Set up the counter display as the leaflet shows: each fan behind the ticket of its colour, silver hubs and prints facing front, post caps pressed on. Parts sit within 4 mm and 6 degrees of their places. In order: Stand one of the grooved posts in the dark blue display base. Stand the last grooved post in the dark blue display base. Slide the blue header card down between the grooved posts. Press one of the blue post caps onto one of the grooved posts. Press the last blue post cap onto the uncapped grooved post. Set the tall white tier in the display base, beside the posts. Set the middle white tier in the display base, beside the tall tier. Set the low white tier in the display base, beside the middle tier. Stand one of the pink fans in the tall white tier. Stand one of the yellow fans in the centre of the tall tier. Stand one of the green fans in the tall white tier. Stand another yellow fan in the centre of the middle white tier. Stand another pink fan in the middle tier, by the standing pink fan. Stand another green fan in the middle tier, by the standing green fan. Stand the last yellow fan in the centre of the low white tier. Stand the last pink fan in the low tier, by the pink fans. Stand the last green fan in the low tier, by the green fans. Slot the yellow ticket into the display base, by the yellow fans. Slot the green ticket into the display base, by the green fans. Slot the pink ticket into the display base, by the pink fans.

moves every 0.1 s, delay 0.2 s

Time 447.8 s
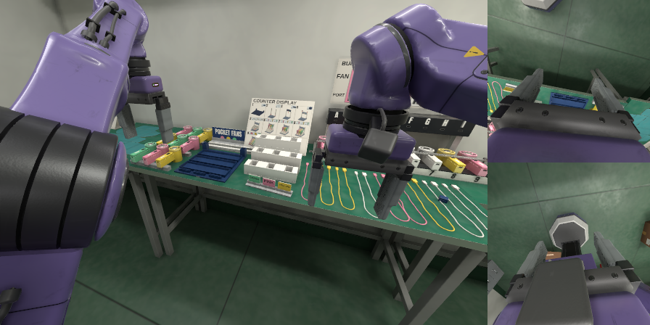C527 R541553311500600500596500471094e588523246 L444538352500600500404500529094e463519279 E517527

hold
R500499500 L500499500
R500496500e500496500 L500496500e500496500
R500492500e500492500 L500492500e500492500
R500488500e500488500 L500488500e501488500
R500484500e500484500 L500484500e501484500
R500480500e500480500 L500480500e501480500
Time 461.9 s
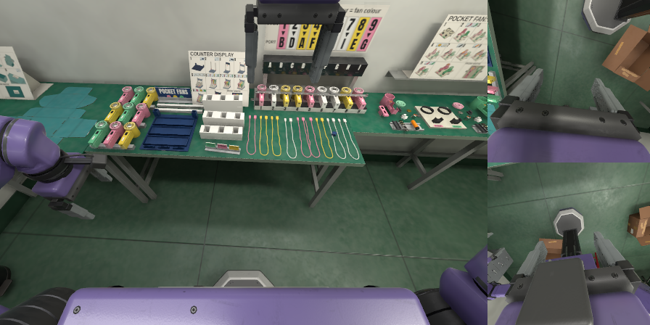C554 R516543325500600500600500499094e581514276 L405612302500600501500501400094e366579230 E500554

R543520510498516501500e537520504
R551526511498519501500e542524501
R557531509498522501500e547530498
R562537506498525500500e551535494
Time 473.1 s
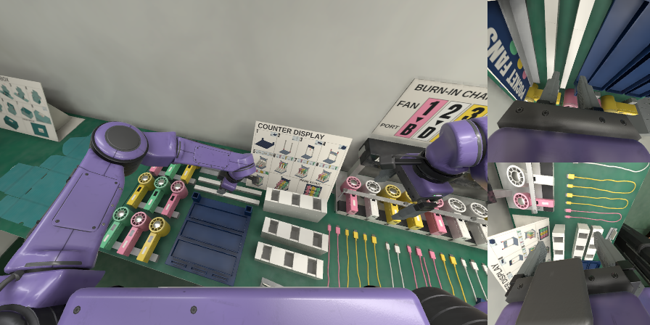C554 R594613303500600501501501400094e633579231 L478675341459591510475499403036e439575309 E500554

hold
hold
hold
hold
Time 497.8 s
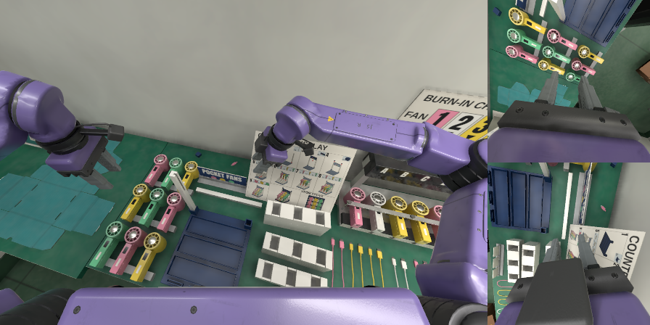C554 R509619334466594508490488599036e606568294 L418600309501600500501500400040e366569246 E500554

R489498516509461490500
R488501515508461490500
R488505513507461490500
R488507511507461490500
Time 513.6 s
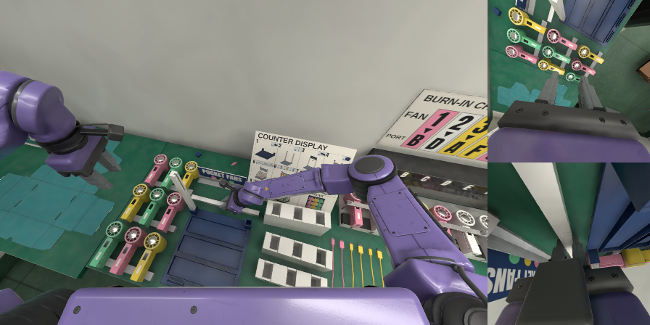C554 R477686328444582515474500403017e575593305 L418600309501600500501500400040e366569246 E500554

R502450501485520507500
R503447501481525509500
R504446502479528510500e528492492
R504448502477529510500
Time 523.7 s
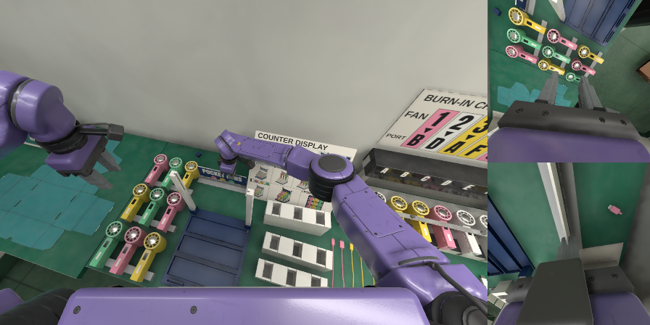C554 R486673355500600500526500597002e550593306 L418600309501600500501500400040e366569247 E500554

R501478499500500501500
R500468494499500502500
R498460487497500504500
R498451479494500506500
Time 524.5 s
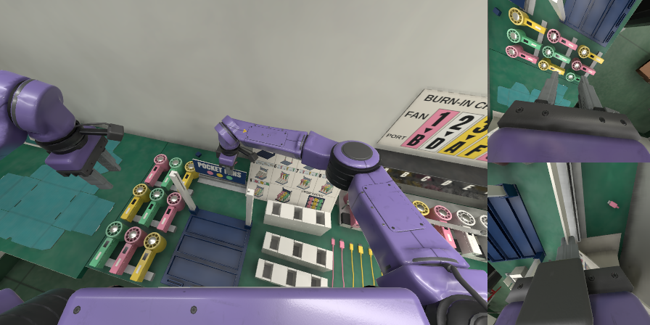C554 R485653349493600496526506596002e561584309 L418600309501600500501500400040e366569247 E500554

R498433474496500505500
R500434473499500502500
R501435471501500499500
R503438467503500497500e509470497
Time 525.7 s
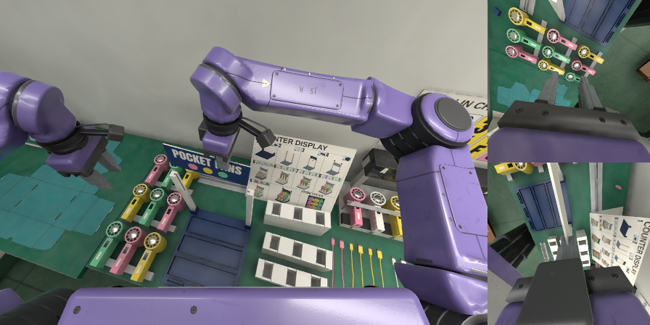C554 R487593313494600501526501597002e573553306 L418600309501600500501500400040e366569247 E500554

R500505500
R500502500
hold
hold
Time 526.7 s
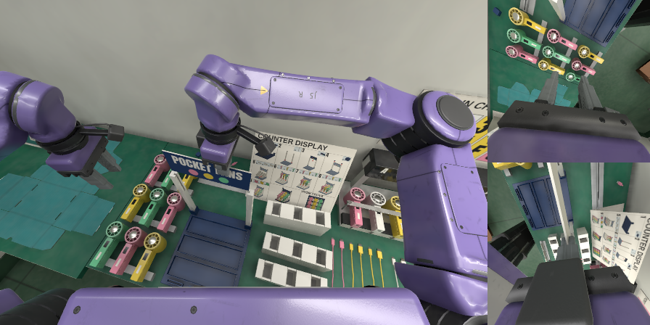C554 R488595311495600501526500597002e573554306 L418600309501600500501500400040e366569246 E500554

R500507500
R500506500
R501506499
R502504499
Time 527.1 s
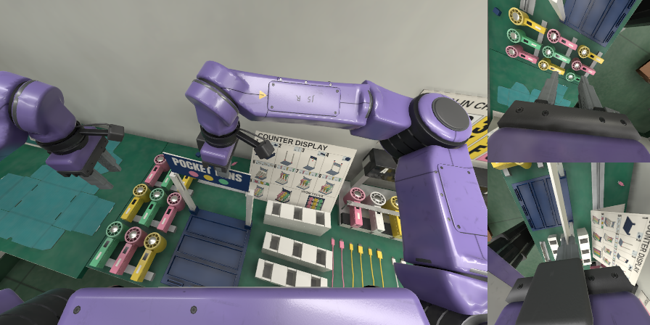C554 R487597311495600501526500597002e573555307 L418600309501600500501500400040e366569246 E500554

R503502499
hold
hold
hold
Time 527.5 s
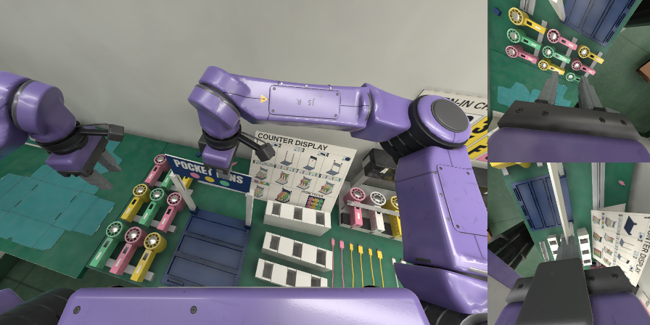C554 R488598311495600501526500597002e574556307 L418600309501600500501500400040e366569247 E500554

R500500499
R500501499
R500503499
R500505499
R500506500
R500507500
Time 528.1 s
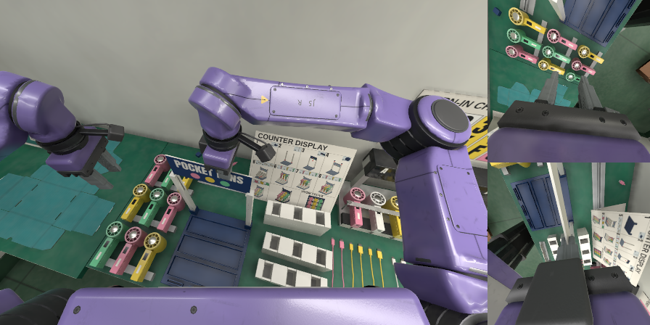C554 R488599311495600501526500597002e574556307 L418600309501600500501500400040e366569247 E500554

hold
hold
hold
hold
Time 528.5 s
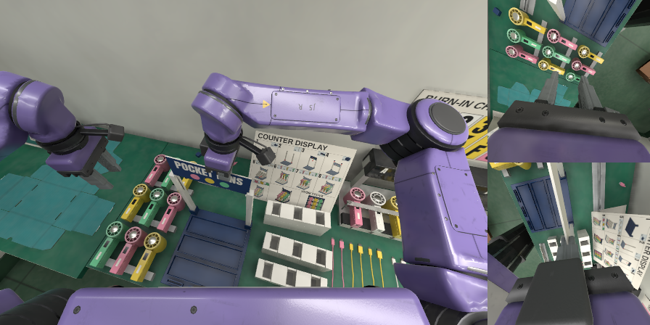C554 R488601311493600502526500597002e575558307 L418600309501600500501500400040e366569247 E500554

R501498500
R501494499
R501493499
R500495499
R500500499
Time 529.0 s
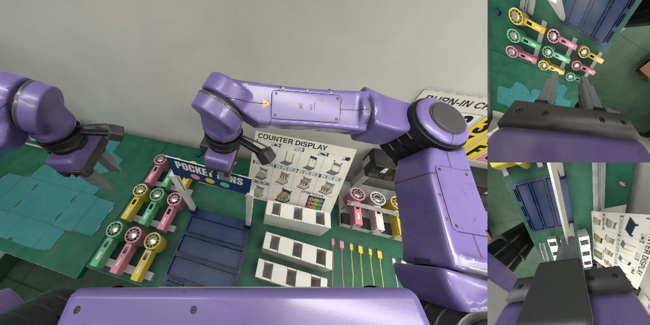C554 R488600310495600501526500597002e574556307 L418600309501600500501500400040e366569247 E500554

R500504499
R501506500
R501507500
R501505500
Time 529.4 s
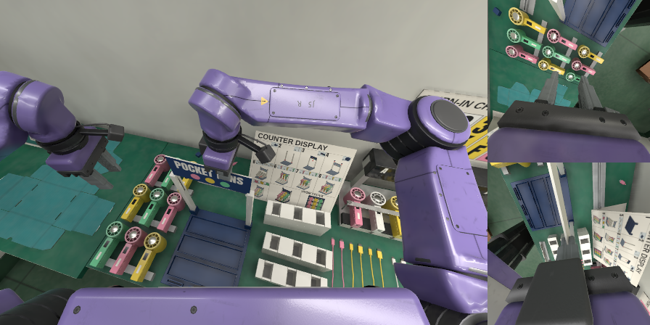C554 R488600310495600501526500597002e574557307 L418600309501600500501500400040e366569247 E500554

hold
hold
hold
R500498500
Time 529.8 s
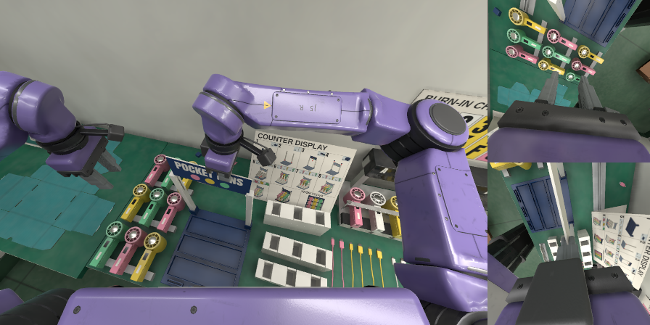C554 R488601310493600502526500597002e575558307 L418600309501600500501500400040e366569247 E500554

R501494500
R501493501
hold
R500500501
R500504500
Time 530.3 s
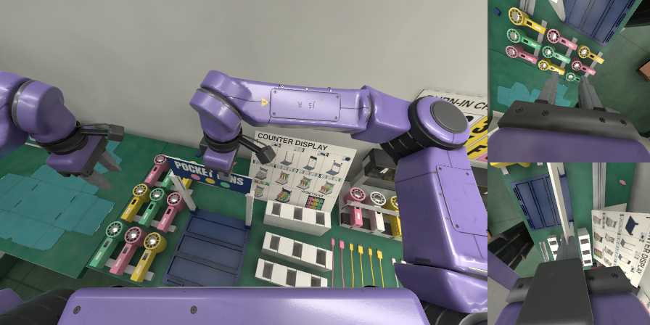C554 R488599310495600501526500597002e574556307 L418600309501600500501500400040e366569246 E500554

R500506500
R500507500
hold
hold
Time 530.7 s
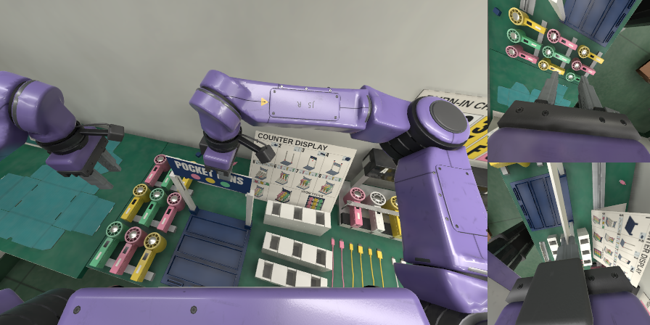C554 R488600311495600501526500597002e574557307 L418600309501600500501500400040e366569247 E500554

hold
hold
R499505501500500499500
R498510501499500497500
R497513501
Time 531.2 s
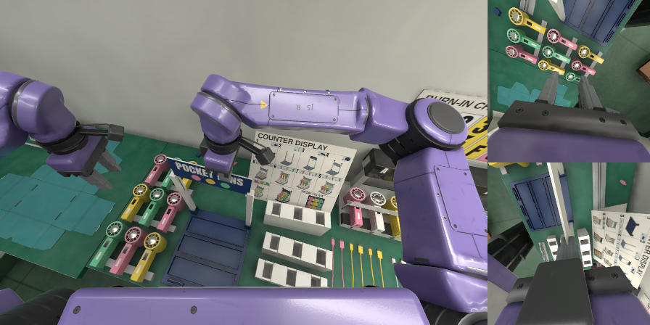C554 R488601311495600501526500597002e574557307 L418600309501600500501500400040e366569247 E500554

R498514500
R499518500
R500523500
R501526500500500499500
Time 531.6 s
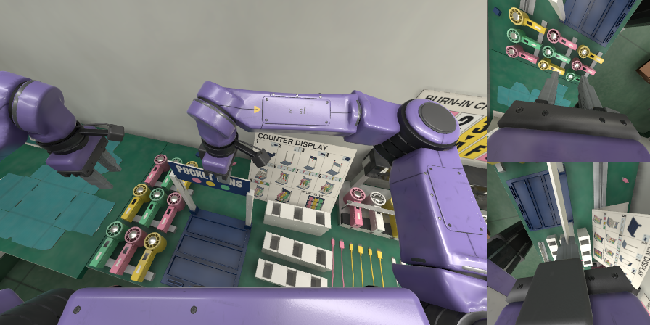C554 R487606311498600500526500597002e572559308 L418600309501600500501500400040e367569246 E500554

R500527500
R499528500
R499527500
R500522499
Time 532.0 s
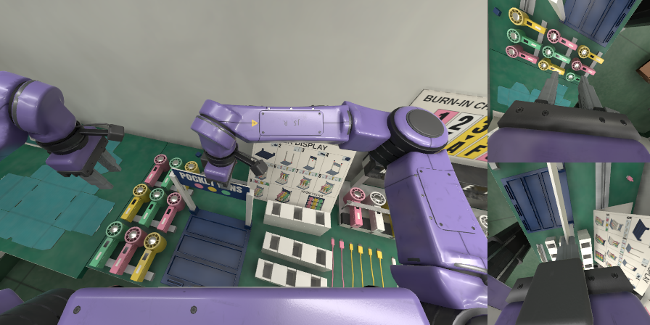C554 R487614311499600500526500597002e572563308 L418600309501600500501500400040e366569247 E500554

R500517500
R500509500
R500504500
hold
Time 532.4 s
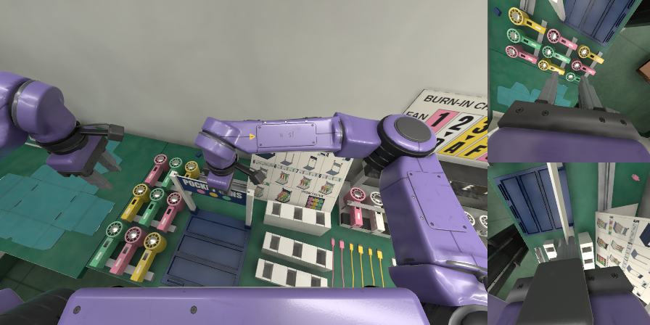C554 R487622311499600500526500597002e572568309 L418600309501600500501500400040e366569247 E500554

hold
hold
R501502500500500500522 L503505507501498499491
R500501500 L505512516502495498500
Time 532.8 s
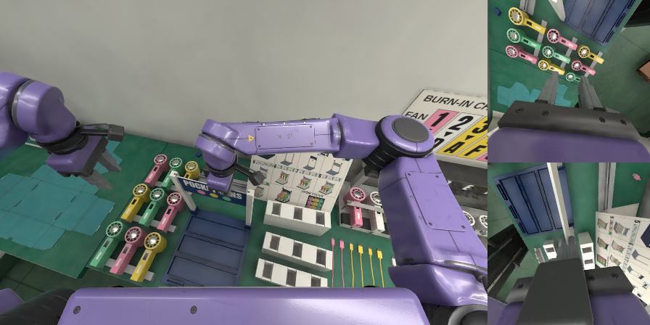C554 R487623311500600500526500597002e571568309 L418600309501600500501500400040e366569247 E500554

R500496500 L508523531504491496500
R500488501500499501500 L511532544506488495500
R503476502500496501500 L514540553507485493500
R507466504500492500500 L517542558508483492500
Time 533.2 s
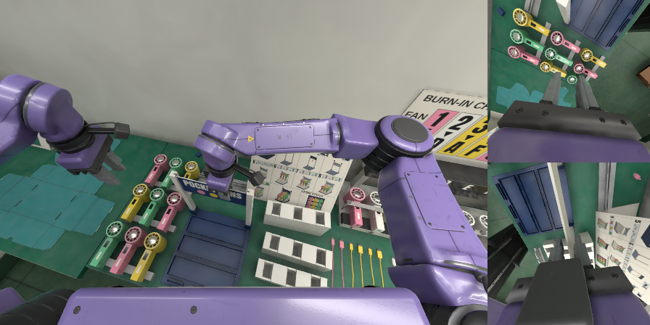C554 R487623311500600500526500597024e571568309 L419604314503600502506502400031e367568249 E500554

R514456507500483500500 L517543561508482491500
R521452510500474500500 L517542561508482491500
R527450512500467500500 L517542561508482491500e514511536
R530452512500463500500 L517542561508483490500
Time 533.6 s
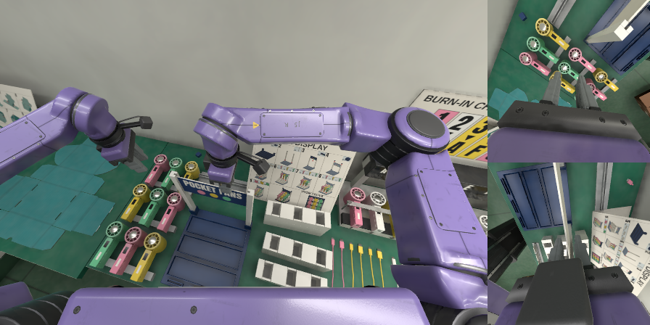C554 R490610313499600500513500599024e575559307 L425620336511599512528508404031e371568263 E500554

R531455512500461500500 L517543561507483490500
R531458511500461499500 L516544561507483489500
R531462511500461499500 L516545560506483489500
R531465510500461499500 L516546558506484489500
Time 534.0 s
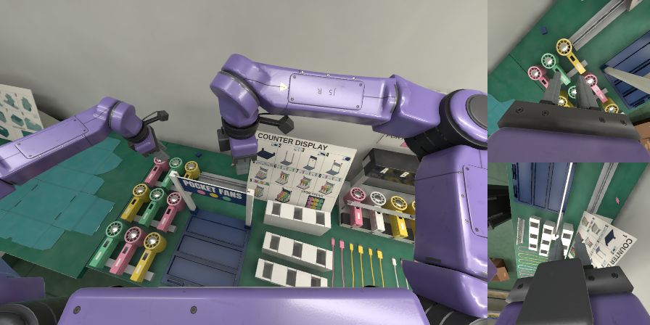C554 R500593317499600500468499595024e584548302 L431635357519596522548510413031e377573276 E500554

R531468509500460500500 L516547557506485489500
R531471508500460500500 L515548556506485489500
R531475506500461500500 L514549554505485488500
R531478506500461500500 L513550551505486489500
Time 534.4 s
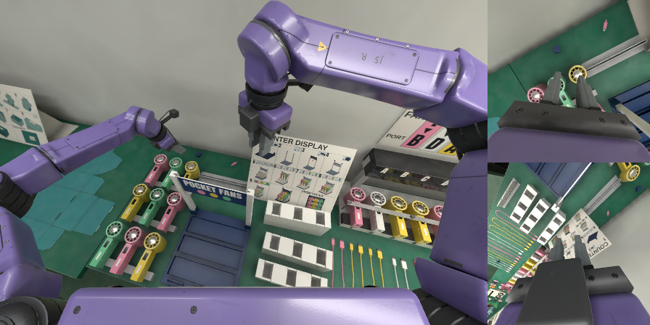C554 R511581321499600500428499569024e592541295 L436651378526591531565507424031e388582288 E500554

R531481504500461500500 L511548542504489491500
R531484504500460499500 L508544531503492493500
R531487502501460499500 L505533518502495496500
R531490501501461499500 L502523508
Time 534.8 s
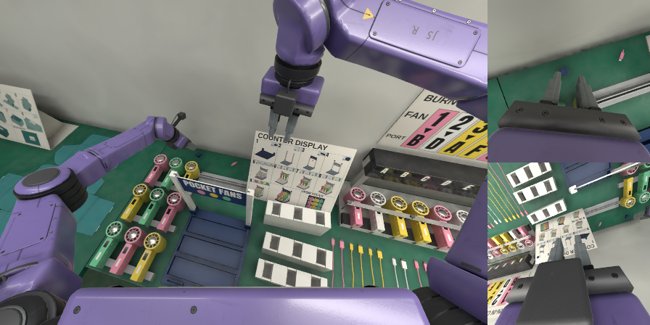C554 R522573323499600500404499528024e598537288 L441669394532586539576500436031e404595297 E500554

R531493500500461500500 L500511502
R531496499500461500500
R531499499500460500500
R531502498500460500500
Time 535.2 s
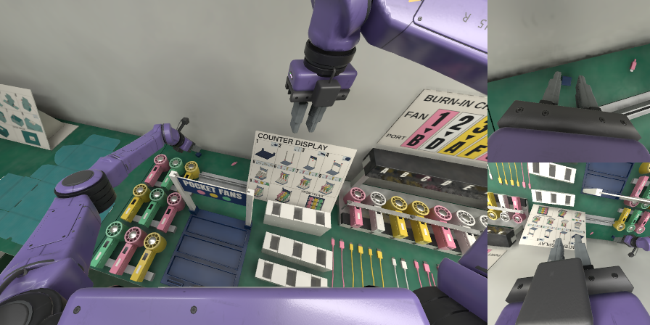C554 R532570323499600500401500486024e603536284 L441676397533585541578499438031e409598298 E500554

R531504497500461500500
R531507496500461499500
R530509495500461499500 L500500500
R530512494500461499500
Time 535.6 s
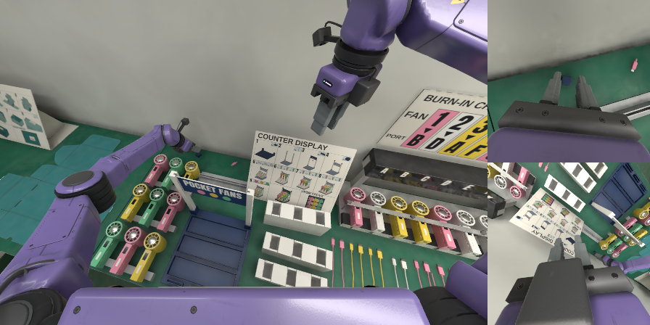C554 R543570323499600500419499442024e611538277 L441676397533585541579500438031e409599298 E500554

R530514493500461500500
R531517492500461500500
R531520490500460500500
R531522489500460500500
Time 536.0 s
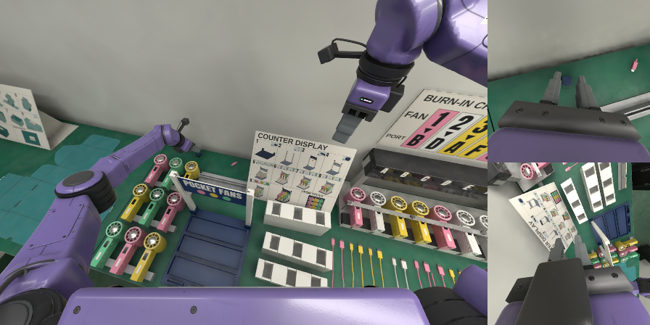C554 R554574321500600500455500411024e618541270 L441676397533585541579500438031e409599298 E500554

R531524489500461500500
R531526488500461499500
R530529487500461499500
R530531486500461499500
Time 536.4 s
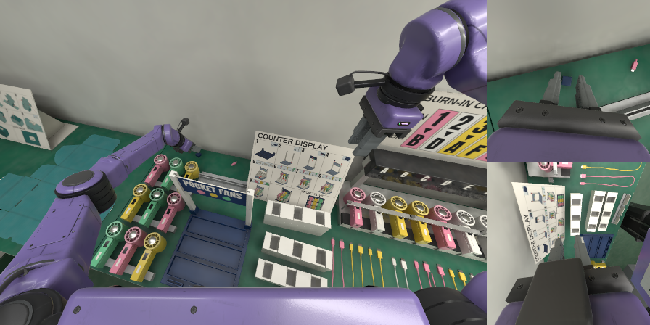C554 R565582317499600500502500400024e625548262 L441676397533585541579500438031e409599298 E500554

R529532486500462500500
R527531486499464500500
R522526488499471500500
R516519491500480499500
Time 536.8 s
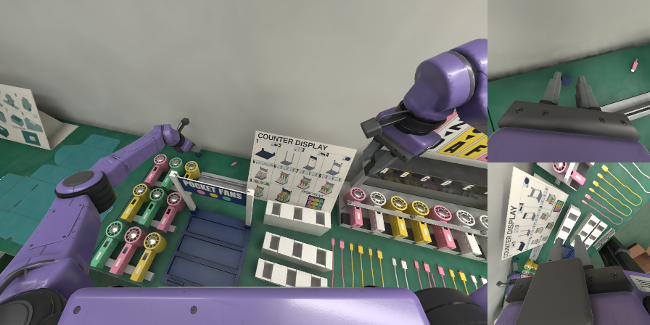C554 R576593313500600501547501412024e631559253 L441676397533585541579500438031e409599298 E500554

R508510495500489499500
hold
hold
R500500500
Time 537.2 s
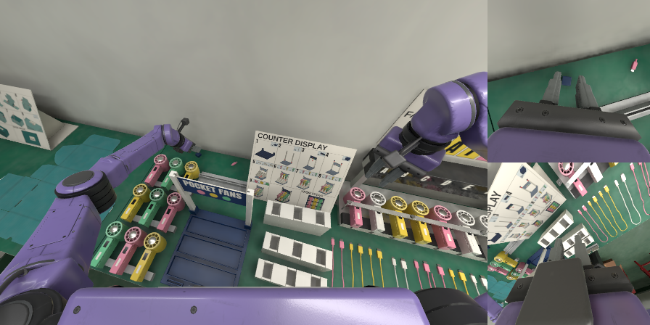C554 R582600309499600500570501429024e633567246 L441676397533585541579500438031e409599298 E500554

hold
L500500500
L500503500500501500500
L499507500
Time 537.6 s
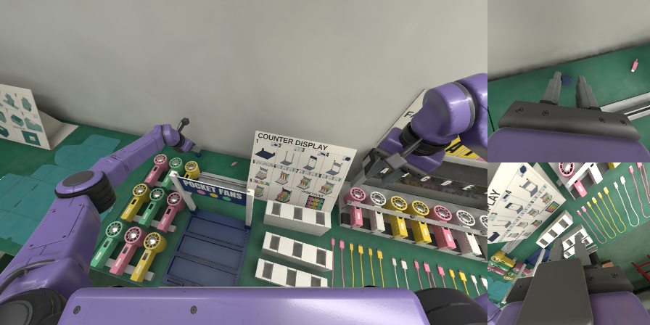C554 R582600309500600500571500430024e633567246 L441676397533585541579500438031e409599298 E500554

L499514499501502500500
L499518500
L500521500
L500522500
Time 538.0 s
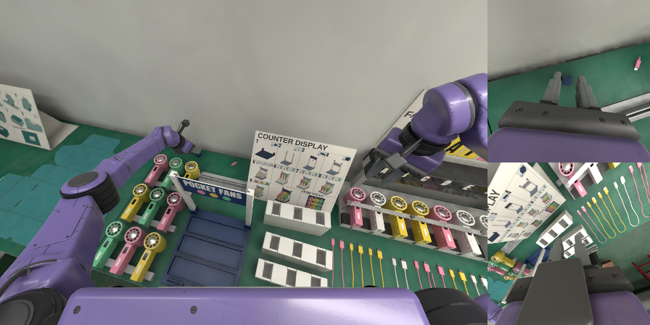C554 R582600309500600500571500430024e633567246 L441680397533585541577500437031e412601298 E500554

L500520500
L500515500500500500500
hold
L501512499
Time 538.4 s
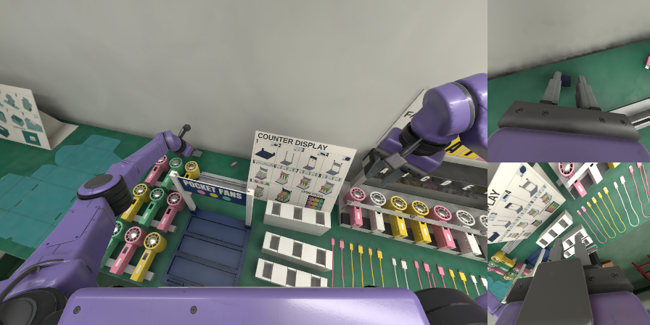C554 R582600310500600500571500430024e633567247 L441685399534584542577501437031e418604300 E500554

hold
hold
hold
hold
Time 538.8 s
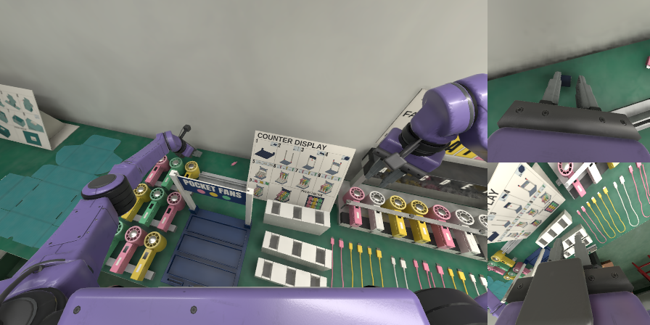C554 R582600310500600500571500430024e633568248 L440685399533584543577502437031e418604301 E500554

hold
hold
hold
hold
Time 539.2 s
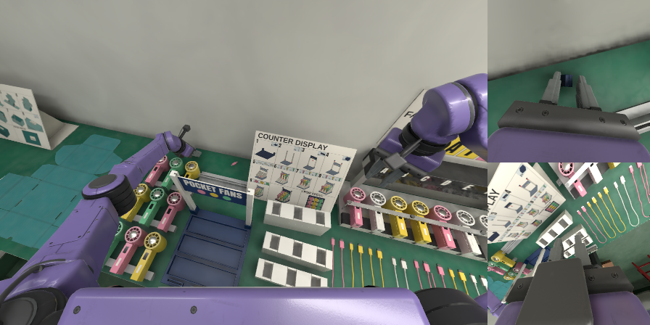C554 R582600309500600500571500430024e634567247 L441688398533585542577502436031e419604300 E500554

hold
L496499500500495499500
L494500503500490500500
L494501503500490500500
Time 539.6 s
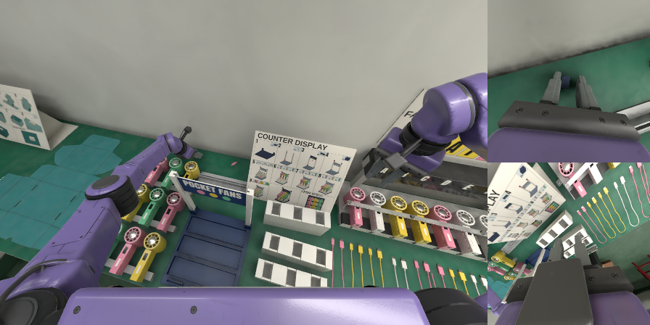C554 R582600309500600500571500430024e633567247 L441688398533585541577500437031e420605299 E500554

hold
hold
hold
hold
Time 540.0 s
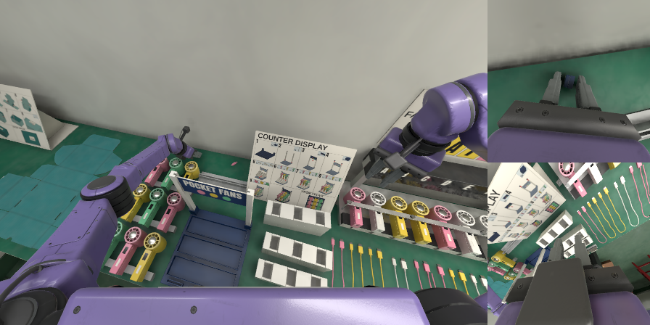C554 R582600309500600500571500430024e633567246 L440688398529585544583500444031e418605299 E500554

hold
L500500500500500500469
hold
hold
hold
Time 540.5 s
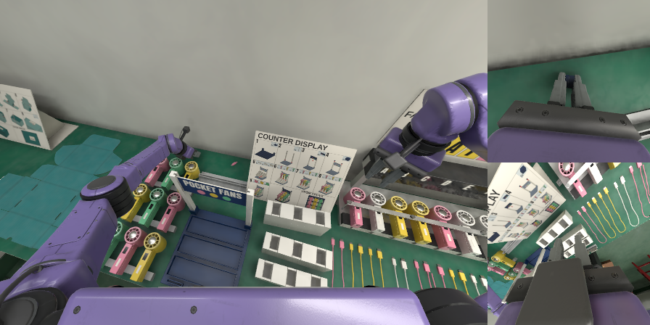C554 R582600309500600500571500430024e633567246 L440688398529585544583500445015e417605299 E500554

L499499500
L499495500
L499490500
L500480497499501501500
L502471492498503501500
